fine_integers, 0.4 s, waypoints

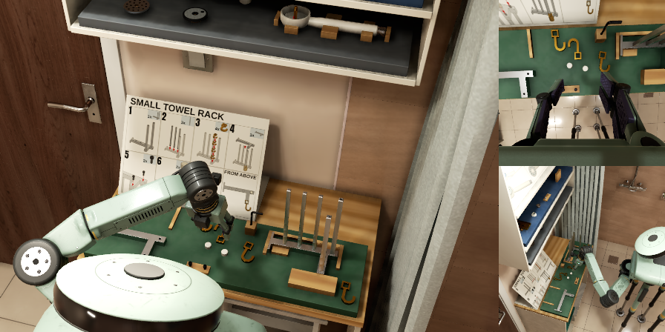R 633 35 177, 32 -3 -95, -8 -100 1, 62. Base. Camera -354 -265 1375, 71 15 -69, 22 -97 1
63260,3488,17739,30771,-1166,5038,6190,0,0,0

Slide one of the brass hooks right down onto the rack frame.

71723,4024,7735,31383,-957,-17,2798,-8,-3,0
